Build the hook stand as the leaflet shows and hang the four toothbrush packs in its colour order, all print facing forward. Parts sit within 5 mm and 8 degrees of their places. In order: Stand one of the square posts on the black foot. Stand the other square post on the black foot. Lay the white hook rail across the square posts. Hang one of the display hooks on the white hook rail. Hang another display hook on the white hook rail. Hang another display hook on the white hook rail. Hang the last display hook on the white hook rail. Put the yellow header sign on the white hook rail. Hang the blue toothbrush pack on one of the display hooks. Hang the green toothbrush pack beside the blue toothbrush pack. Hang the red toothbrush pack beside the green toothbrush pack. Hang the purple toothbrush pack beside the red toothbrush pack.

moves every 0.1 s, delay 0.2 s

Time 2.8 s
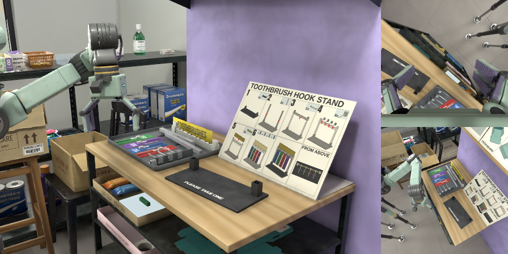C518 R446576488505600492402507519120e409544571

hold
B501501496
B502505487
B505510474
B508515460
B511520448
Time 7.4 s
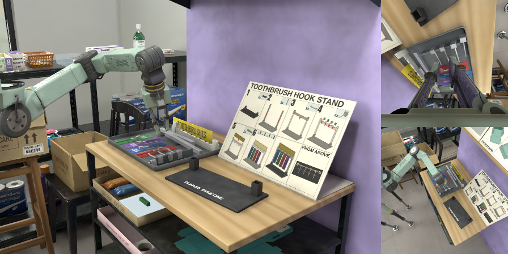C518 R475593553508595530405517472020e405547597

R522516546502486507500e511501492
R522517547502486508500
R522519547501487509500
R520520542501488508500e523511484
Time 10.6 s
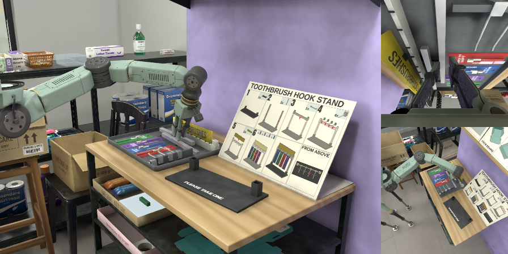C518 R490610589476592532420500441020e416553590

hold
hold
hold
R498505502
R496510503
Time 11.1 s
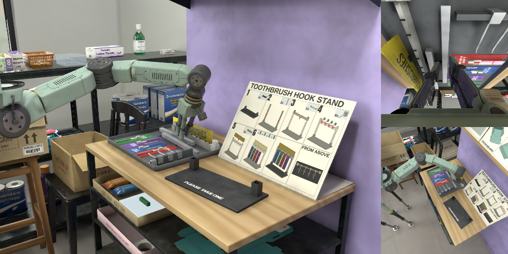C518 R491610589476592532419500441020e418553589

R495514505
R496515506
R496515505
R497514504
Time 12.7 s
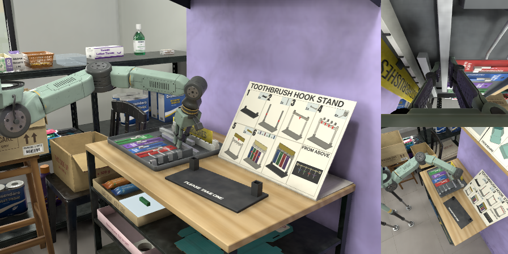C518 R488620592476592532419500441016e415557593

hold
R500491500
R501482499500499499500
R503474494500497497500
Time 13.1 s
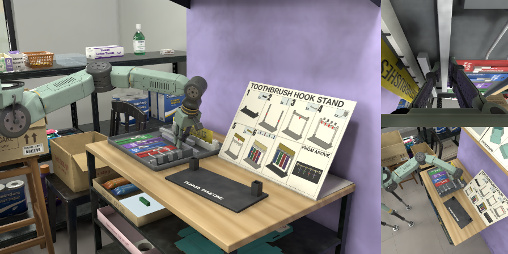C518 R488619592476592532419500441015e415557593

R506473487499496494500
R512475478499493490500
R516480472499490486500
R518482468499489485500
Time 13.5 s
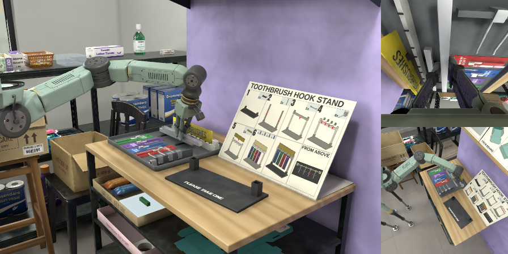C518 R491609587483594530424506436015e414551591

R517482468499489484500
R517483467498489484500
R517484468498489484500
R518484468498489484500
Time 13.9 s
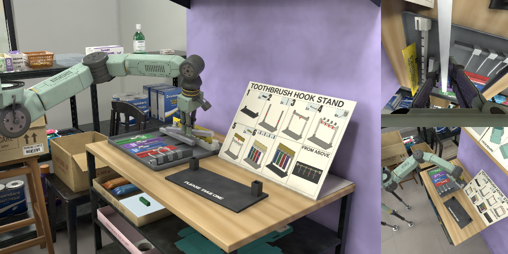C518 R498601574500596527438521424015e414547590

R517485469499489484500
R518485467499489484500e504497494
R518485467499489484500e508504494
R517487469499489484500e509506494
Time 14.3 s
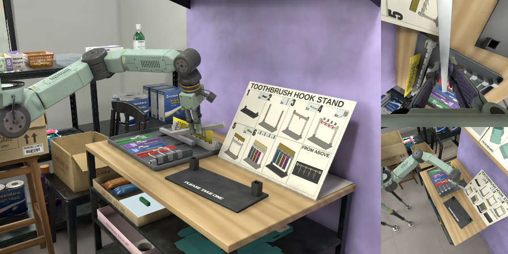C518 R506595560518595526458531415015e415545587

R517488468499489484500e509500490
R517488468499489484500e510499488
R518488468499489484500e514506487
R518489468499489484500e515508486
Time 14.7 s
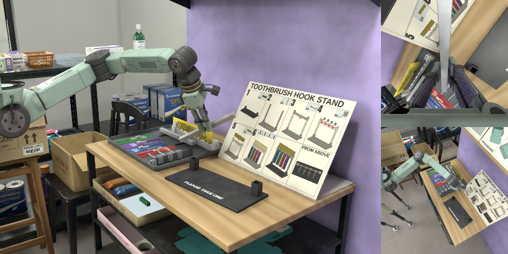C518 R513589546535589529481537409015e420545583

R517490469499489484500e513501483
R516490468499489484500
R517490468499489484500
R517491469499490484500
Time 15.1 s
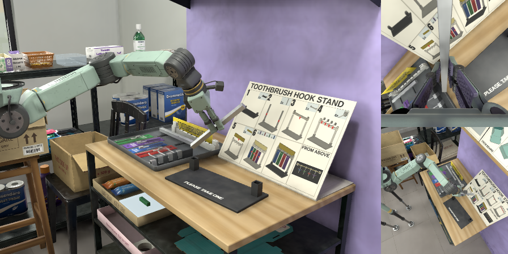C518 R520585533549580534505537407015e426547575

R517492469499490484500
R516492469499489484500
R516493468499489484500
R516494469499490484500
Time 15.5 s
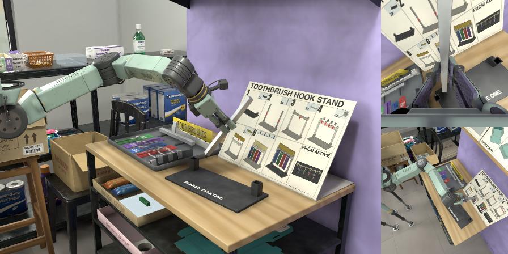C518 R527582519560568542527531409015e432546563

R516495469499489484500
R517495469499489484500
R517495468499489484500
R516496468499489484500
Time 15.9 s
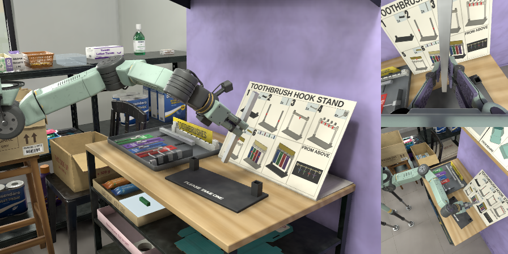C518 R534579506567554551548521415015e438548547

R516497469499490484500
R515499470499490484500e505511450
R514502473499491486500
R509509482500494491500
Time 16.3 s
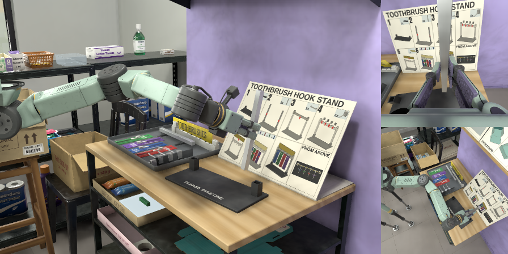C518 R541578493569540561564506424015e442553526

R504515492
R501512499500500498500
hold
R500500500
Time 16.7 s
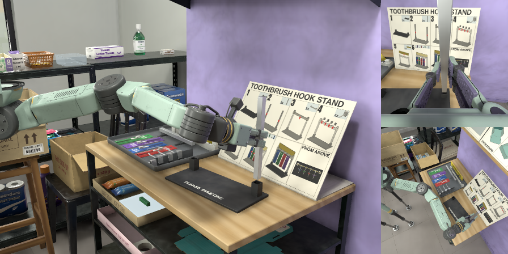C518 R543583488568534564569500427015e442558517

hold
hold
R499501500
R499502500
R499503500
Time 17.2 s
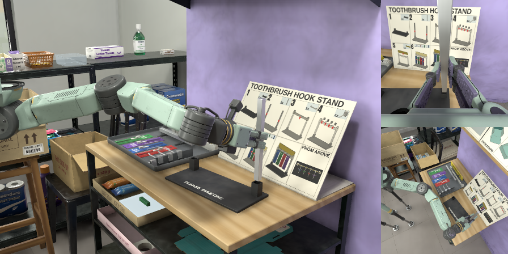C518 R543583488569534564568500427015e442558517

R500504500
R500506500
R500508500
R500510500
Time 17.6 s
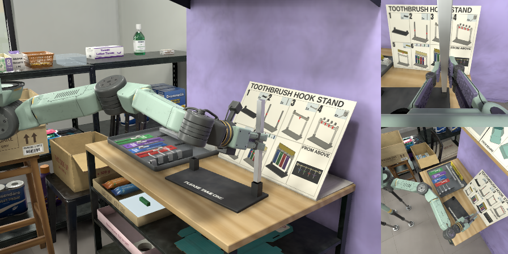C518 R543584488569534564569500427015e442559518

R500512500
R500512500
R500512500
R500512500
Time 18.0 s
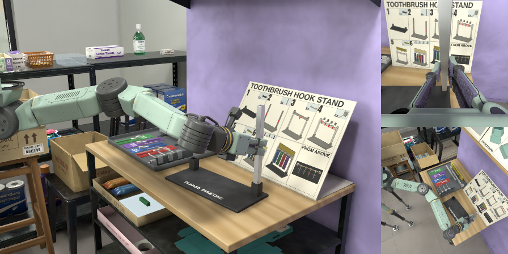C518 R543589488569534564568500427015e443561518

R500512500
R500510500
R500507499
hold
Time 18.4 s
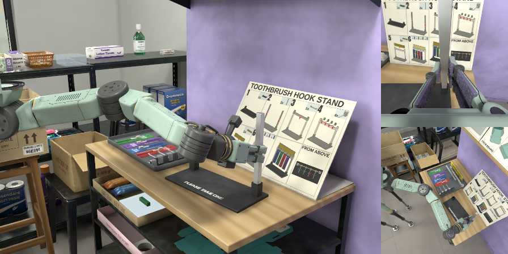C518 R543594488569534564569500427015e443563518

hold
R500502500
hold
R500502500500500501518
R500501500
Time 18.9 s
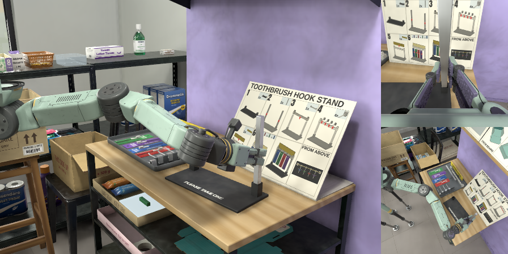C518 R543595488569534564569500427015e443564518

R500499500
hold
hold
hold
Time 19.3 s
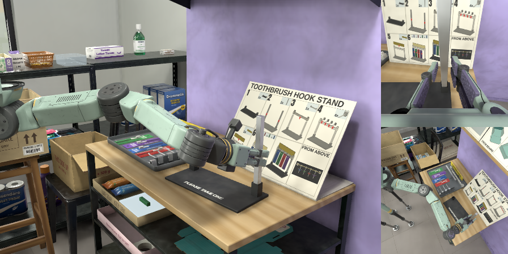C518 R543595488568534565569500427034e443564518

hold
hold
hold
R494497494
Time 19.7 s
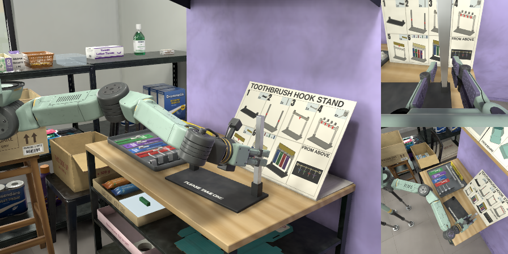C518 R543595488568534565569500427034e443563518

R488493488
R481490481
R478489481499499500500
R478491492497497500500
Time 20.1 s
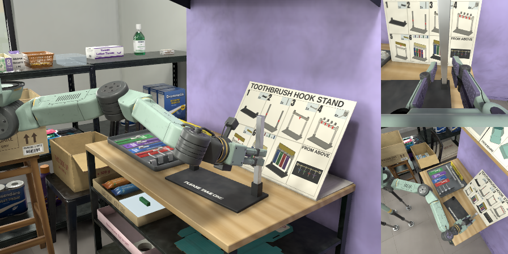C518 R538592484568534564568500427033e443561517

R479493506493495500500
R482498526489493501500
R483501539486491502500
R484502546484489502500
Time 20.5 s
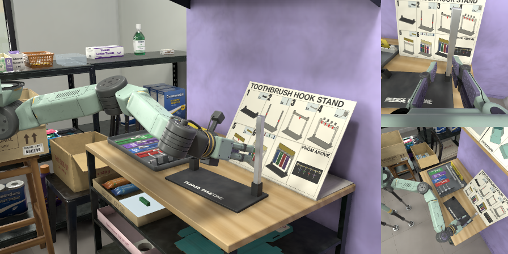C518 R529589485565540565572494431033e443558523

R484502546484488502500e493486544
R483503546484488502500e491487544
R483503545484489501500e490494546
R483505546484489502500
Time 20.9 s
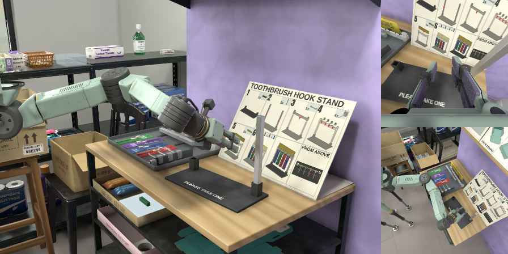C518 R522590504554556563582481446033e441553542

R484504546484489502486
R484504545484489502500e481493544
R483505546484488502500e479494543
R483504547484488502500e478500543
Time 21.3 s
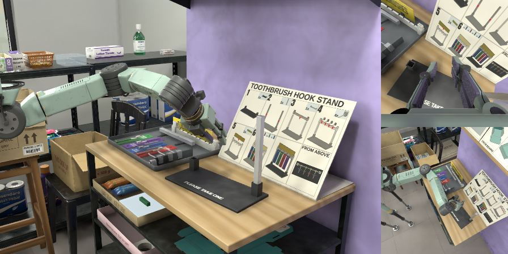C518 R516592523544571555589473464028e435553562

R483505545484489502500
R484505544484490502500
R484506544484490501500
R484506545485489501500e470501535
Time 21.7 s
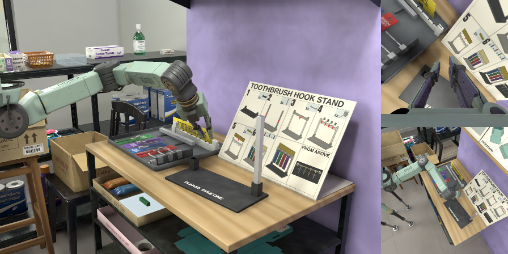C518 R508594542534584543594469486019e425555580

R483506545484489502500e468500533
R483505544484489502500
R483507544484489502500
R483508545484489501500
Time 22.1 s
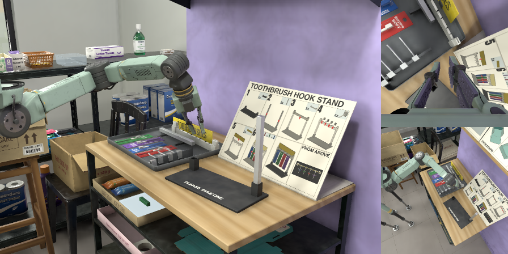C518 R503595559527592529595470505019e416555591

R483507544484490501500
R484507543485490502500
R484507543485489502500
R484508545484489502500
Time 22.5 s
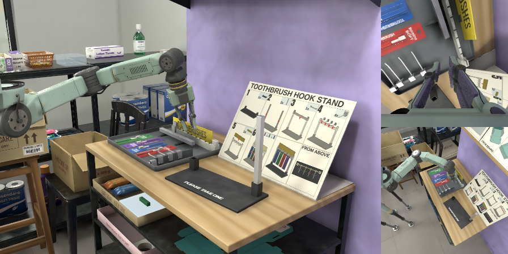C518 R495599580522597509593477528019e401564605

R484508543484490501500
R484508544485490501500
R483509544485489501500
R484509542485490501500
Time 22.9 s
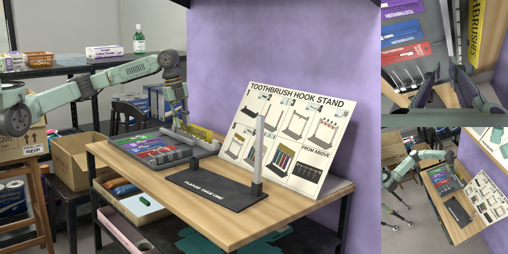C518 R488602599520597489587488547019e391571611

R485511539486490501500
R490514526491494501500
R496514511496497501500e498512501
R500509503
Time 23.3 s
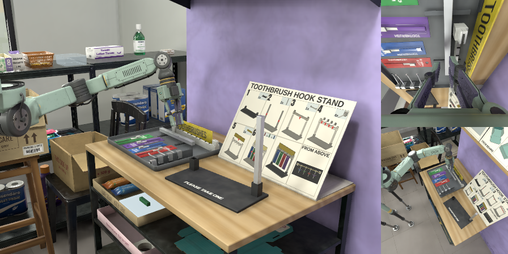C518 R483607614521594473581499559019e385577614

hold
hold
R500500499
R500501499
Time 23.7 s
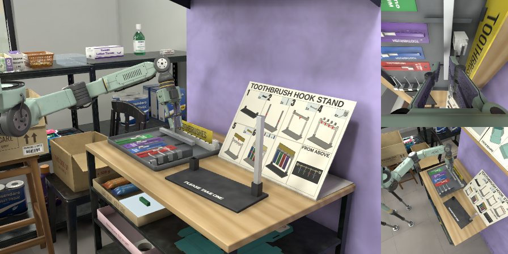C518 R483609615520594472580500560019e386579614

R499503495
R499506490
R499511489500501500500
R499513491
